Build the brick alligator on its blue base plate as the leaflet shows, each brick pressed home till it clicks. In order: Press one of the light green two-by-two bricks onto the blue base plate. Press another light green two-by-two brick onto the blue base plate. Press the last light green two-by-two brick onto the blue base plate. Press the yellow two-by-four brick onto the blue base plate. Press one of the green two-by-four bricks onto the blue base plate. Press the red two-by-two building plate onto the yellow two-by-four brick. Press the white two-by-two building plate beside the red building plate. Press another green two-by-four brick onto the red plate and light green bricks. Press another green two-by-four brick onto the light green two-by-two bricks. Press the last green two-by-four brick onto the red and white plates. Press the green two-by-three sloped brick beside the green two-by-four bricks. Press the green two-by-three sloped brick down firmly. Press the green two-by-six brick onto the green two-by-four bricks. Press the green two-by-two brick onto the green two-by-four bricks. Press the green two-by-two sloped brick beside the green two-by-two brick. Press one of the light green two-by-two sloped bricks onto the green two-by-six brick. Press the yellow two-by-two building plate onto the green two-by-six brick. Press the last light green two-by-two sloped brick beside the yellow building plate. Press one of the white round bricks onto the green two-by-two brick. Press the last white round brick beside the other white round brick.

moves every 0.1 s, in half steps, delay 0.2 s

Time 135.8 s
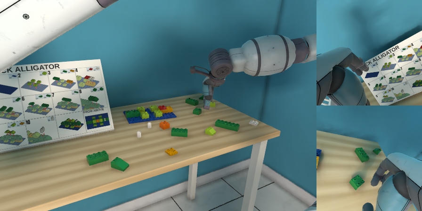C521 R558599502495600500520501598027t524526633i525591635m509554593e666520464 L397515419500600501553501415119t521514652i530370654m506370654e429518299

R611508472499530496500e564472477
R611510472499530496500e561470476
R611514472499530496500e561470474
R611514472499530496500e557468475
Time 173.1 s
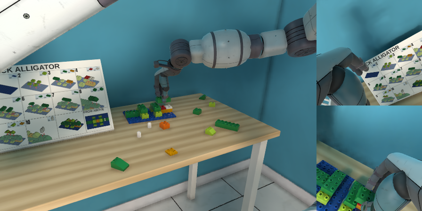C521 R507593512499600503465497594026t521536653i529581654m506582654e631520474 L397515419500600501553501415119t521514652i530370654m506370654e429518299

R501510502
hold
hold
hold
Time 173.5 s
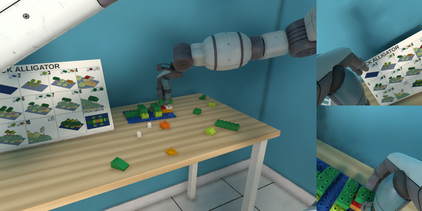C521 R509596516499600504466496594026t521536653i529581654m506582654e632521474 L397515419500600501553501415119t521514652i530370654m506370654e429518299

R500504500
R499508498503500501500
R501514496
R501514496
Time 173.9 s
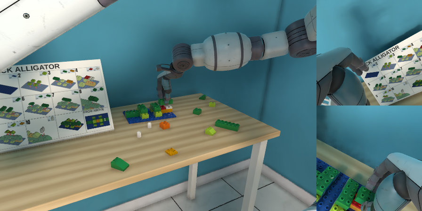C521 R509596516499600504466496594026t521536653i529581654m506582654e632521474 L397515419500600501553501415119t521514652i530370654m506370654e429518299

R500510500
R499506503
R498506501
R496504501
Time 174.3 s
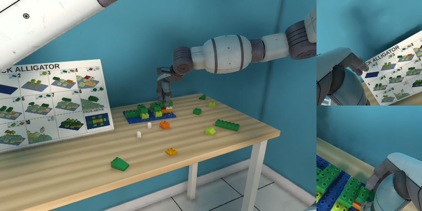C521 R509599515498600505466495594026t521536653i529581654m506582654e632523473 L397515419500600501553501415119t521514652i530370654m506370654e429518299

hold
R499504503
R501510502
R502518499
